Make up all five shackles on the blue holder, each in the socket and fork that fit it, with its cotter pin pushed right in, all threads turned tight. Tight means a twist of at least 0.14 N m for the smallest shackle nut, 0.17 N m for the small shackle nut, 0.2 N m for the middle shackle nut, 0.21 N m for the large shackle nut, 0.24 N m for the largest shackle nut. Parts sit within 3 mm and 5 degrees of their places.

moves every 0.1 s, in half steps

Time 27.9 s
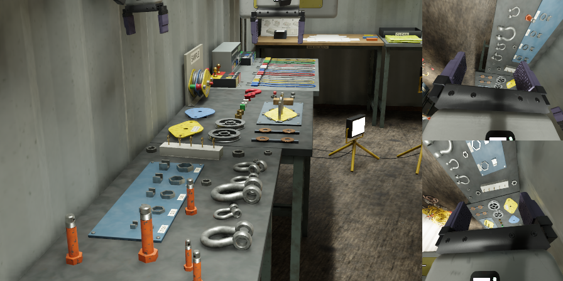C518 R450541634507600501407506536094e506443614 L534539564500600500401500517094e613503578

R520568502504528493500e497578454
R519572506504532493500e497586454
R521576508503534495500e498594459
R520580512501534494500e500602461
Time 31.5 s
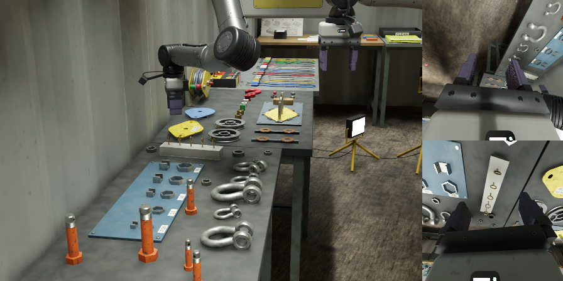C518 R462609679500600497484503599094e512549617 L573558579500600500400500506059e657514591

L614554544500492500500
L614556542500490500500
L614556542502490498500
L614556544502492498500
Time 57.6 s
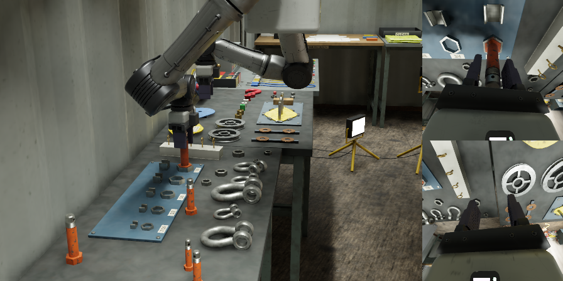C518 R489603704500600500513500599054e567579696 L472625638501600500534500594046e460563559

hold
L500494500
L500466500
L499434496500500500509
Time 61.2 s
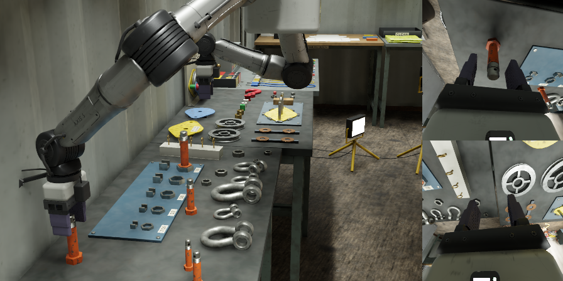C518 R489603704500600500513500599054e567579696 L418628506501600500523500597057e474529476

L500530500
L500514500
hold
hold
L500500500500500500460
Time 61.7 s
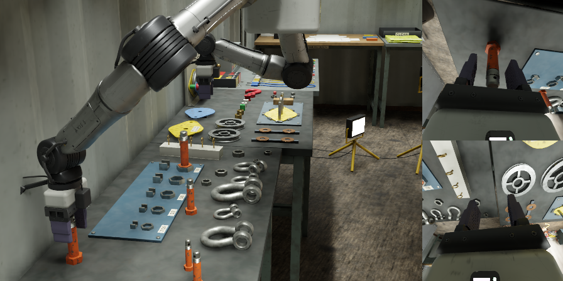C518 R489603704500600500513500599054e567579696 L418631506501600500523500597057e473531478

L500500500500500500460
L500500500500500500460
hold
L500500500500500500460
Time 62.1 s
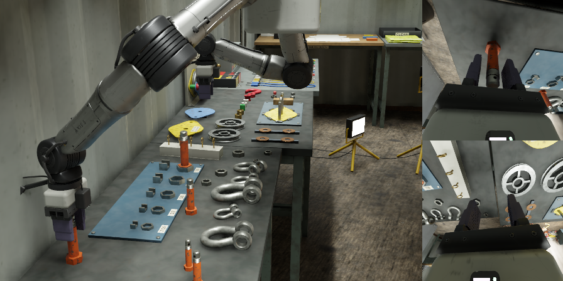C518 R489603704500600500513500599054e567579696 L418631506501600500523500597037e473531478

L500500500500500500460
L500500500500500500467
hold
hold
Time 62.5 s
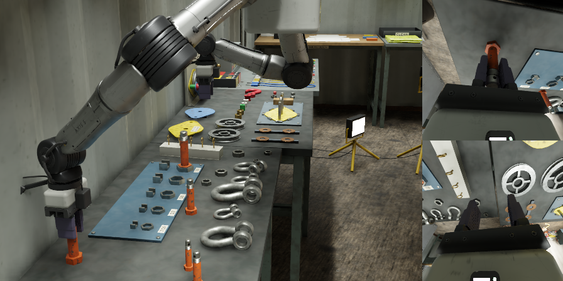C518 R489603704500600500513500599054e567579696 L418631506501600500523500597022e473531478

hold
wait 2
L503474505e500478490
L509450518
L523452556500498500500
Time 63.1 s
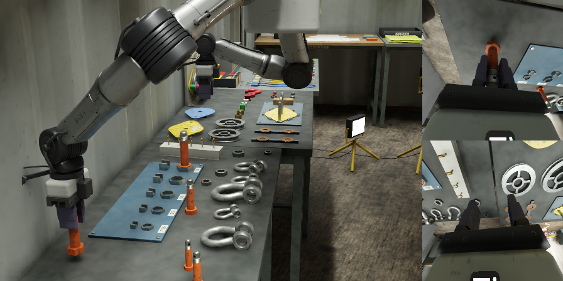C518 R489603704500600500513500599054e567579696 L420625509500600499523501597022e473528476

L543470599500494500500
L556484626502494500500
L557488630502494500500
L559492629500492498500e475530534
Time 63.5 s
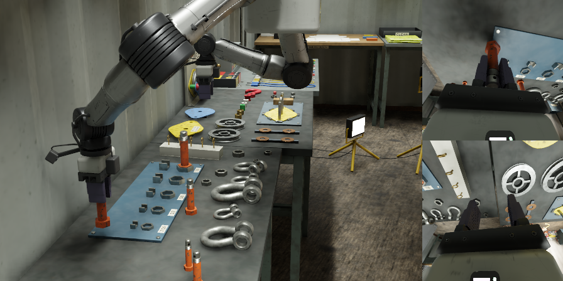C518 R489603704501600500513500599054e567579696 L432622534500600500518500598022e472530478

L559492630500492498500e469534543
L557490628500494500500
L559490629500494500500
L559490630500494498500
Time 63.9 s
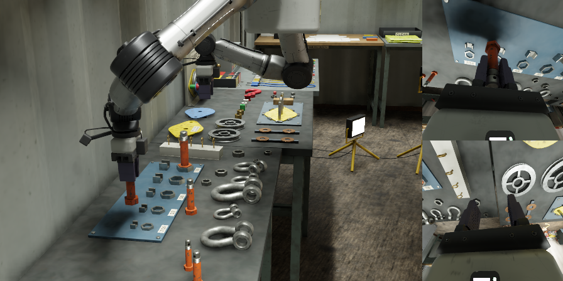C518 R489603704501600500513500599054e567579696 L443620558500600499514500599022e466539489

L559490630500492498500e467554579
L557490630502492500500e469552590
L559492629502494500500e476554597
L559492629500494498500e480554606
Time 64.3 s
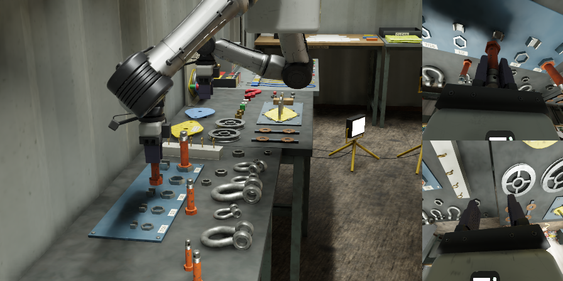C518 R489603704501600500513500599054e567579696 L457619589501600500508500600022e460550507

L558492626500494498500e487552612
L550502612500494500500e497546605
L541514590502496500500e505538587
L524528552e510528553
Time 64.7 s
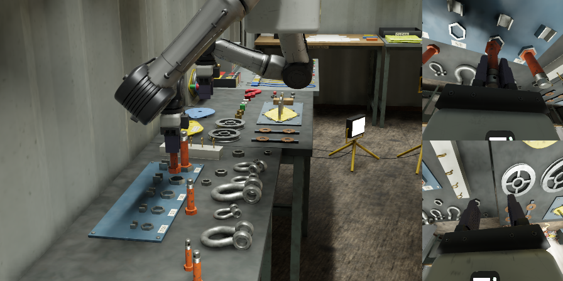C518 R489603704501600500513500599054e567579696 L467620611501600500504500600022e459560529

L509534518e512516521
L500524498500500500500e507506504
hold
L498498500
hold
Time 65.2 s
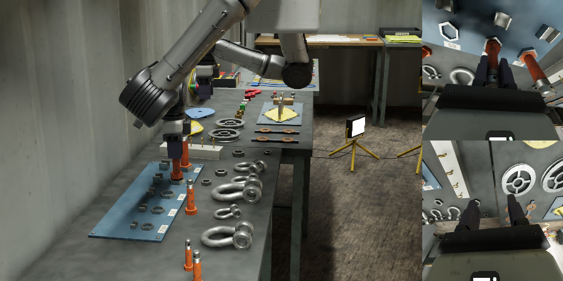C518 R489603704501600500513500599054e567579696 L467625612501600500504500600022e461563532

hold
hold
L500498500
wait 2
L500502500500500502500
L502508502497500504500
L502512502
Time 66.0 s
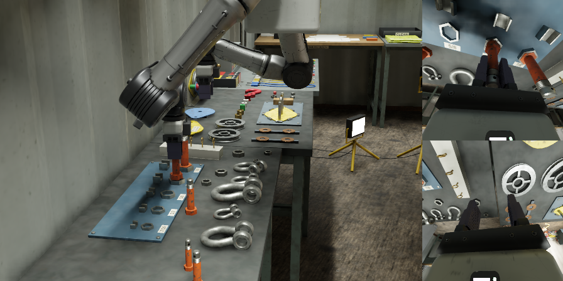C518 R489603704500600500513500599054e567579696 L467626612500600499504501600022e461563532

L502514502
L500514498
L500510500
L498504500
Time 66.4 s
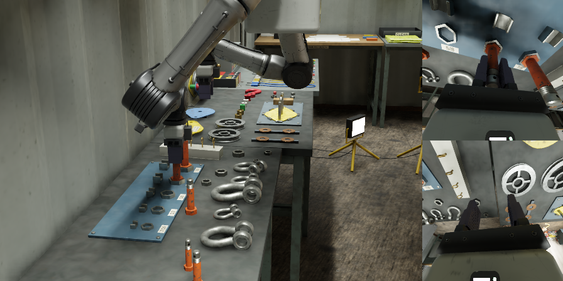C518 R489603704501600500513500599054e567579696 L467629612500600499504501600022e462564533

hold
hold
L500502500500498502522
hold
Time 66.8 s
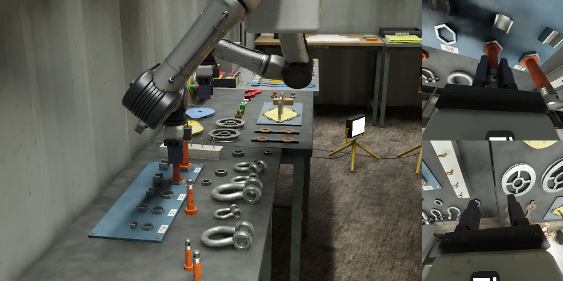C518 R489603704500600500513500599054e567579696 L467629612499600499504501600022e462564533

L500502500500500500500
hold
hold
hold
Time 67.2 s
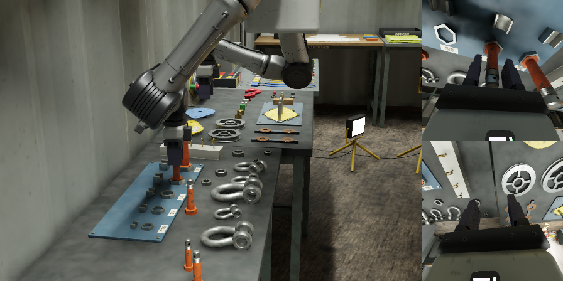C518 R489603704501600500513500599054e567579696 L467629612500600499504501600041e462564533

hold
hold
L500482500
L500452500
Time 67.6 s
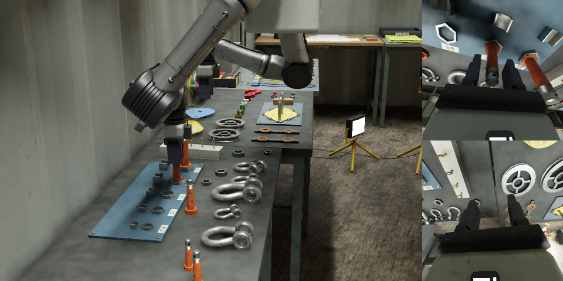C518 R489603704501600500513500599054e567579696 L467627612500600499504501600044e462564533

L500428488500502500509
L506420469e479470463
L518442434500506500500e489468434
L527478399500510500500e510470402
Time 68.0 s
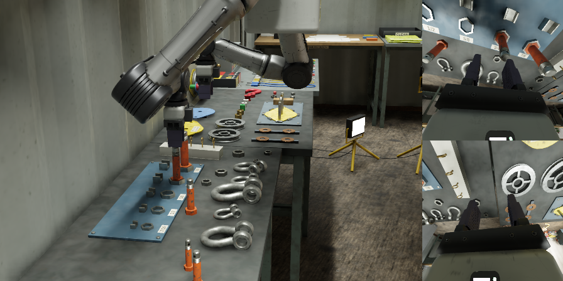C518 R488603704500600500513500599054e567579696 L470613602499600500507500600045e459558525

L534504374500512498500e530470382
L536512366500512498500e542464376
L535514368500512498500e550456377
L535514368500512498500e554446386
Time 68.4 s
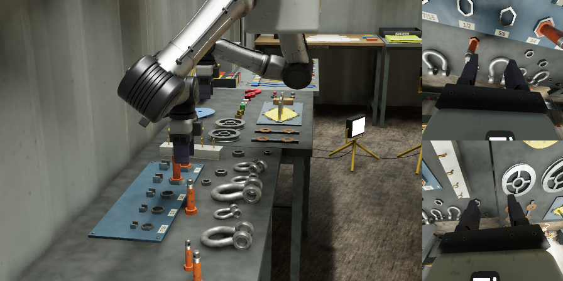C518 R489603704500600500513500599054e567579696 L477615575500600500516500599053e467551499

L527518397500510500500
L516526442
L506526483
L500514498
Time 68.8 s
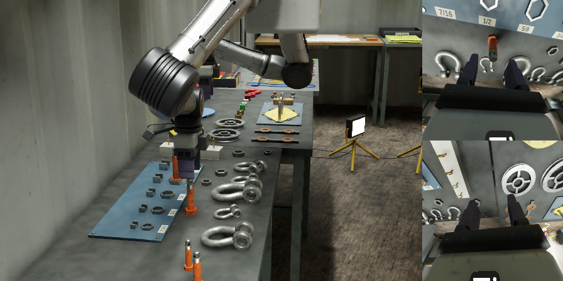C518 R489603704500600500513500599054e567579696 L480620564500600500519500598053e474545487

hold
L500500500
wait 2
L500522500
L500546502
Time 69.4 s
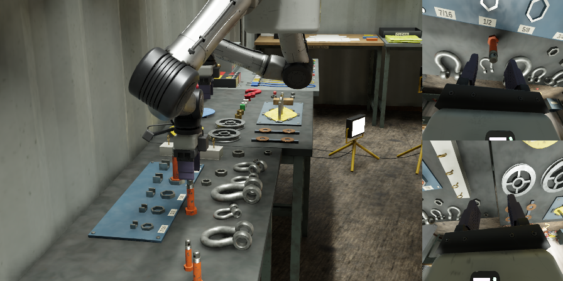C518 R489603704500600500513500599054e567579696 L480622564500600500519500598053e474546487

L502558502
L500554500
L500542498
L500528500
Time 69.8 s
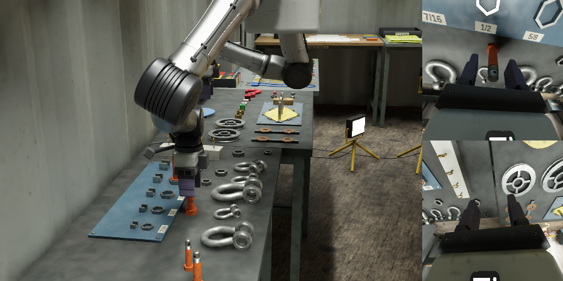C518 R489603704501600500513500599054e567579696 L480632564500600500519500598053e476551490

L500514500
L500504500
hold
L500498500500500500460
L500500500500500500460
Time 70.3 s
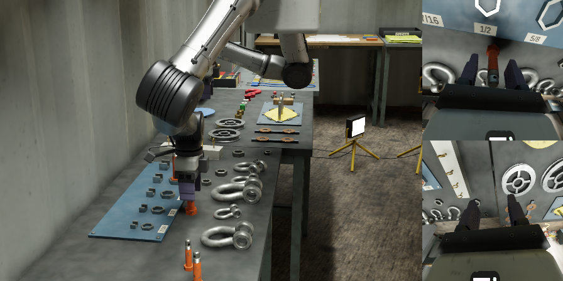C518 R489603704500600500513500599054e567579696 L480634564500600500519500598053e476552491

L500500500500500500460
hold
L500500500500500500460
L500500500500500500460
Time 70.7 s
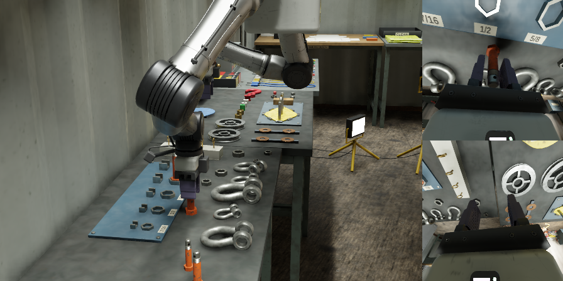C518 R489603704500600500513500599054e567579696 L480635564500600500519500598026e476552491

hold
hold
hold
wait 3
L497474504e488488500
